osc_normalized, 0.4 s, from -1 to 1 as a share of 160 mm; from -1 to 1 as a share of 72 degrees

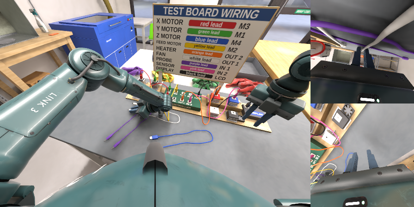R 332 -353 142, -4 3 -100, -77 -64 1, 28. L 482 124 17, 26 80 -54, -95 31 0, 11. Base. Head 0 47. Camera 109 0 468, 68 0 -73, 0 -100 0

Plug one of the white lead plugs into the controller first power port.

[0.002, -0.006, 0.004, 0.000, 0.000, 0.000, 0.49, -0.025, -0.194, 0.444, -0.184, 0.057, 0.000, 1.00, 0.000, 0.000, 0.000, 0.000, 0.000]
